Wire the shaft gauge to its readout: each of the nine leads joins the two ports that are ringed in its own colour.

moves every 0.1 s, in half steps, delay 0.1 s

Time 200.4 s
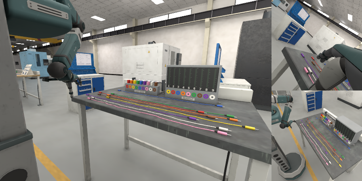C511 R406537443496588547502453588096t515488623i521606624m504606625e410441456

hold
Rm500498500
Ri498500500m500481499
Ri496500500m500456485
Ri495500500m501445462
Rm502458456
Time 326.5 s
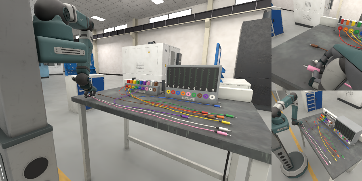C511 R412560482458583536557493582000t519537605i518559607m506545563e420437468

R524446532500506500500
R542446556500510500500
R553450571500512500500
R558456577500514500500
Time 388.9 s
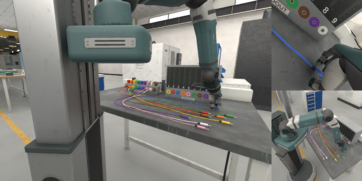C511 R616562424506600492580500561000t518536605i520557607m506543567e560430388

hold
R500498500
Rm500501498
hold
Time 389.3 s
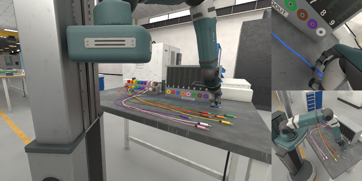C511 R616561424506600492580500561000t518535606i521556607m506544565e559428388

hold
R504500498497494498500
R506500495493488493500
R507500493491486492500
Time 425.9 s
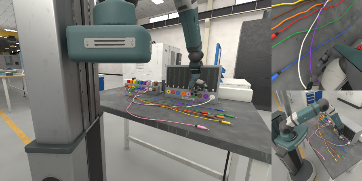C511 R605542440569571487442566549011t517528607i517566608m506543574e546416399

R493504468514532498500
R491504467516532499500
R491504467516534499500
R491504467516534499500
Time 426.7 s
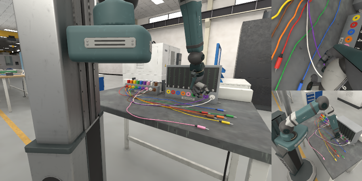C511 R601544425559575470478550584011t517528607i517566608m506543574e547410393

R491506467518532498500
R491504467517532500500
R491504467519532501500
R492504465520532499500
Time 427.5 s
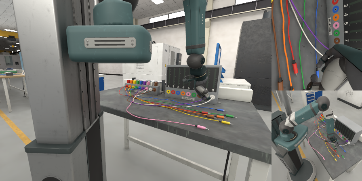C511 R596547411544584468523524594011t517528607i517566608m506543574e551409387

R492512463520530499500
R489518460518528498500
R489522460517526500500
R490524462514524500500
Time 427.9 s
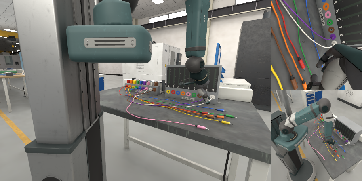C511 R594550403537589472544509589011t517528607i517566608m506543574e554411384

R491522467513518499500
R493516475508514499500
R496510485506508499500
R500504493
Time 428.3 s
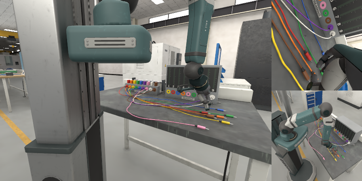C511 R592554397533591476557501582011t517528607i517566608m506543574e558416382

hold
hold
hold
R504516501
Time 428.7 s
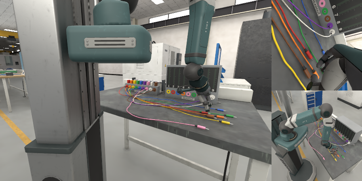C511 R592555396533591476558500581011t517528607i517566608m506543574e558417381

R509532501
R510538502
R506536502
R502528501
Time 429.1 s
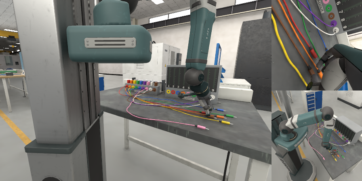C511 R593562396533591476558500581011t517528607i517566608m506543574e561423382

R502518501t499494500i499506500
R500510500t499487502i499512500
Rt498488501i499513500
Rt498489501i499512500
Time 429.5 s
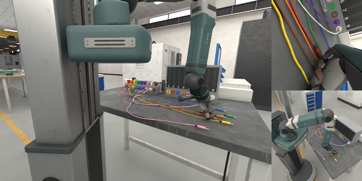C511 R594565396534591476558500581022t516521607i517573607m506543574e562427383

Rt499493500i499508500
Rt499495499
R498502499t501493502i499506504
R498500499t502493503i499504505
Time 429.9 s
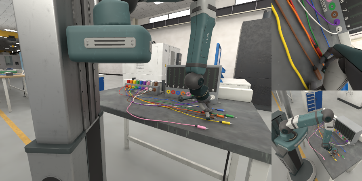C511 R594565396533591476558500581034t514514607i516582607m506543574e562427383

R500498500t502492505i499507509
R501498498t501494506i499507508
R501496498t501494507i500508509
R502498497t501495507i501508508
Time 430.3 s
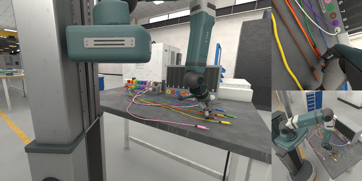C511 R593563397534591477558499581044t515506613i514586616m506543574e561426383

R502498497t500497506i502506507
R501500496t502498507i503504506
R502502497t502502505i503502505
R502502497t500502504i504501503
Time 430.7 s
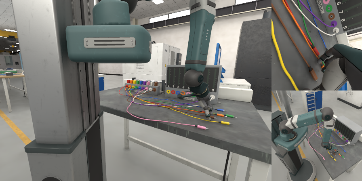C511 R593561397534591477558499581051t515502622i514593625m506543574e561424383

Rt503503502
Rt504502501
R500506500499500502500t501508500i500498501
Rt500515499i499489501m500500497
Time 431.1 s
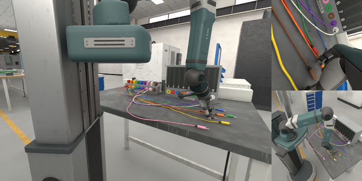C511 R594561396533591476558500581050t516504624i516594627m506543574e561423382

Rt501524498i500479501
Rt503529496i502470499m500500497
Rt502521496m500500497
Rt501508498i503483498m500500497
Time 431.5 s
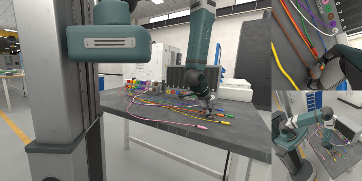C511 R594560397534591477558499581016t517530622i514578628m506543571e561423382

R497506493t498470503i500519498m500499503
R496492495t498466504i500527497m500499504
R496476495i500529496
R493472495i500510498m500501502
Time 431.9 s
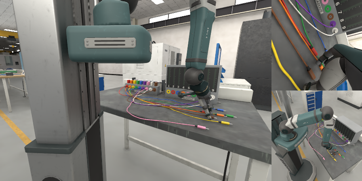C511 R593559397533591477558500581044t515508625i515592625m506542572e560422382

R489476495i500498501
R492486497i500494502
hold
hold
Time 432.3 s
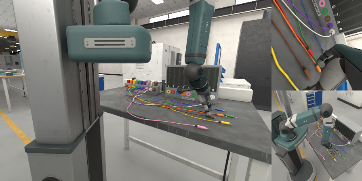C511 R592555396533591476558500581052t515501624i515594625m506543574e558417381

Rt500503499i500496498
Rt501509494i500488486
Rt501512486i501487483
Rt500511484i501490485
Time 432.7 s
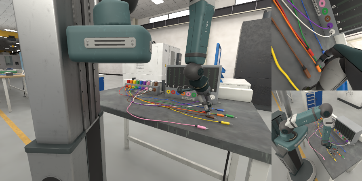C511 R592555396533591476558500581040t516508621i515582618m506543574e558417381

Rt500509488i501491494
Rt501511494i501490498
Rt501509498
Rt501509499i501495500
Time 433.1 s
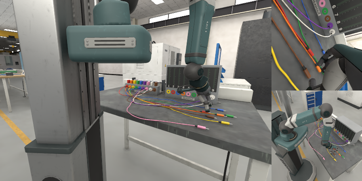C511 R592555396533591476558500581021t517521607i517570608m506543574e558417381

Rt500501499i500498499
Rt500505497i501491496m500500498
Rt501500500i500498500m500500501
Rt501502501m500500501
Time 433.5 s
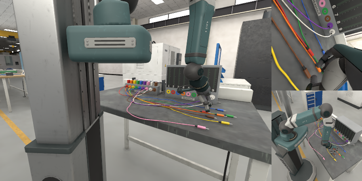C511 R592555396533591476558500581011t517527605i518564605m506543573e558417381

Rt501505499i501496499m499500500
Rt501514495i503487494m500500497
Rt499500500i500502501m500500501
Rm500500501
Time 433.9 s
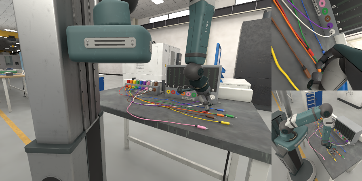C511 R592555396533591476558500581000t518535603i520557603m506543572e558417381

Rt499492503
Ri499503501
hold
R500502500
R504516501502502501500
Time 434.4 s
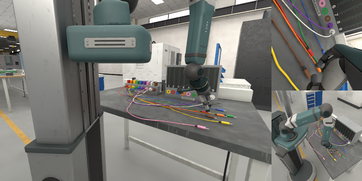C511 R592555396533591476558500581011t517528606i518566608m506543574e558417381

R509532501503504502500
R509538501502504504500
R506536502
R502528501
